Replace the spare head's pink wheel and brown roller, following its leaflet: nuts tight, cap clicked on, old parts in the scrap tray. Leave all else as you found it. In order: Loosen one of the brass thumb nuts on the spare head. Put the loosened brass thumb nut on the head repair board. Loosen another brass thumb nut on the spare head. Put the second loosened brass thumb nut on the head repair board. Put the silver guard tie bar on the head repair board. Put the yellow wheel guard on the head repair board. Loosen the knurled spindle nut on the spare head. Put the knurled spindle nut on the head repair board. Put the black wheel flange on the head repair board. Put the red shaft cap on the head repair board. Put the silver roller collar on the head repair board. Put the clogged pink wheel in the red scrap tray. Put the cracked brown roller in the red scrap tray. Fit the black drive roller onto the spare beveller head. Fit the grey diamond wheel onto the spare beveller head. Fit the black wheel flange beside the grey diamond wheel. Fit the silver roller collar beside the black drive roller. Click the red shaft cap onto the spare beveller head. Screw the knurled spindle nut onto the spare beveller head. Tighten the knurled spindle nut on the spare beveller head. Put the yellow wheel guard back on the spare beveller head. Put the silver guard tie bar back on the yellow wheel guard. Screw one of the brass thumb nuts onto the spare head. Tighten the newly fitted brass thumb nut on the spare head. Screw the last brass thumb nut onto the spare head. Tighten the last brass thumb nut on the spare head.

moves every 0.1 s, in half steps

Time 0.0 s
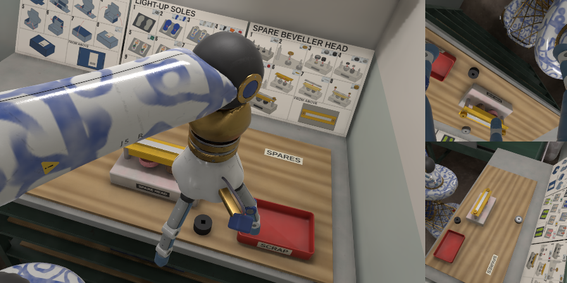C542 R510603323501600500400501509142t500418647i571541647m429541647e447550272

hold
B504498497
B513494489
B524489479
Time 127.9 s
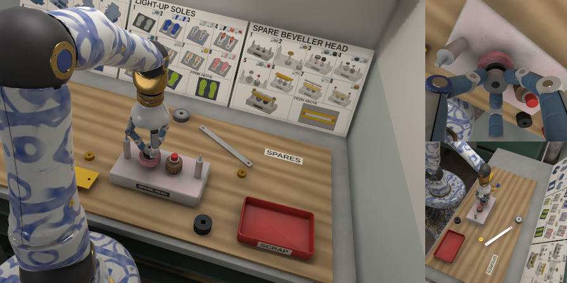C542 R479649404500600500600500498023t500480646i516510646m483510646e457550334

R498498499500380500500m520489488
R498498499500380500500i481487488
R498498499500378500500
R498498499500378500500t500514494m519489489
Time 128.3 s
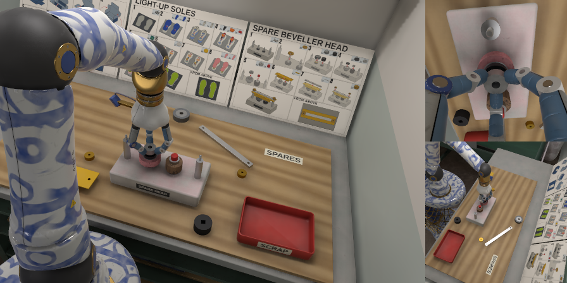C542 R479649404501600500565499576023t500480646i516510646m483510646e458550334

R498496499500380500500
R498498499500380500500
R498498499500378500500t500513494i482488490m518490490
R500498497500378500500t500512494i484488490m517490490
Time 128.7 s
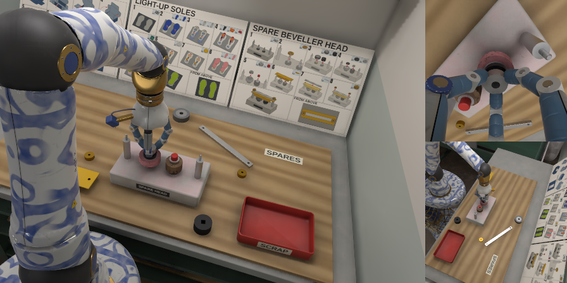C542 R479649404500600501494499600023t500480646i516510646m483510646e459550333

R500498497500380500500i484489491m517491491
R500498497500380500500t500511495i485489491m516491491
R501498498500380500500
R501498498500380500500m517491491
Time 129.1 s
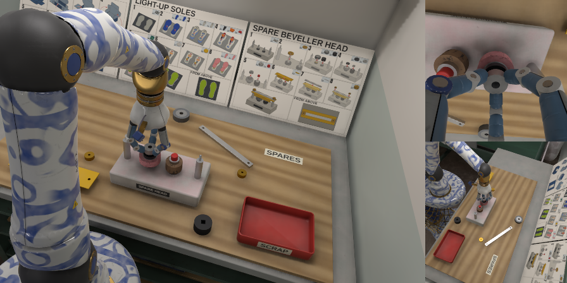C542 R479649404500600501413499550023t500480646i516510646m483510646e459550333

R501498498500378500500
R501498498500378500500
R501498498500380500500
R501498498501382498500
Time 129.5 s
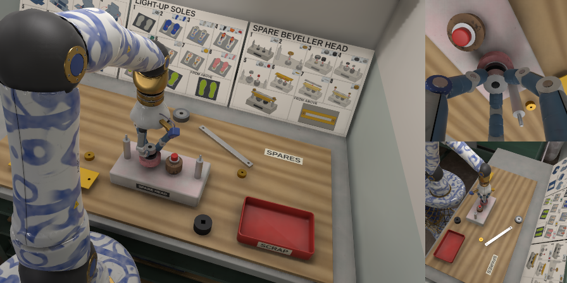C542 R479649404499600500406499465023t500480646i516510646m483510646e460550333

R501498498501384498500
R500498500500400500500t500506498i492494496m509495496
R500498500500428500500t500501500i500500501m501500500
R500498500500468500500t500499500i501500500m499501500
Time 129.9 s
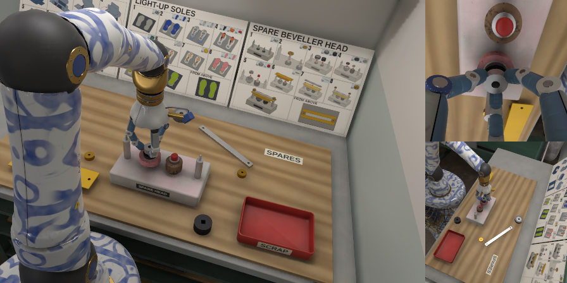C542 R479649404500600500445500416025t500479646i517510647m482510647e461550333

R500498500500510500500t500498500i501501500m499501500
R500500500500550500500t500498499i502501499m499501499
R501500498500586500500t500498499i502501499m498501499
R500500500500608500500t500497500i503502500m497501500e490500502
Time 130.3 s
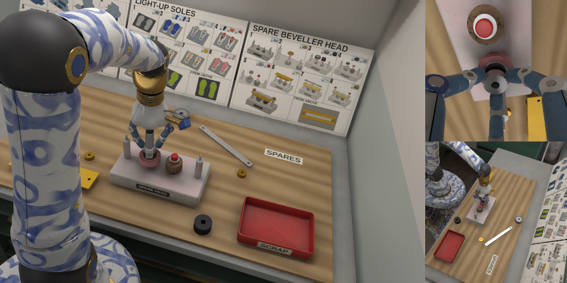C542 R479649403500600500421500439029t500477646i519511646m481511646e461550333

R500500500500616500500i504502500m497502500
R500500500500620500500m497502501
R500498500500622500500t500499500
R500498500500620500500t500499500
